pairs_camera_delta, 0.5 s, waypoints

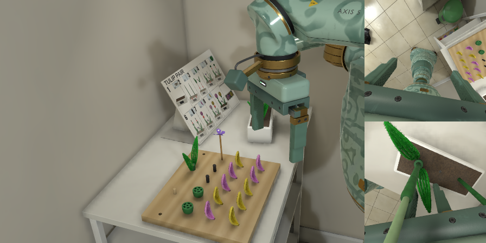R 348 -77 1511, 11 87 48, -34 -42 84, 32. L 161 28 653, 10 88 47, -34 -41 85, 110. Base. Camera 817, -10 -88 -47

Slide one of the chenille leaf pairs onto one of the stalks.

R: position x=-3 y=+2 z=+0 rotation rx=-0.7 ry=-6.3 rz=-3.4 | L: position x=+0 y=+0 z=+0 | base forward=+0 left=+0 turn_left=+0.0
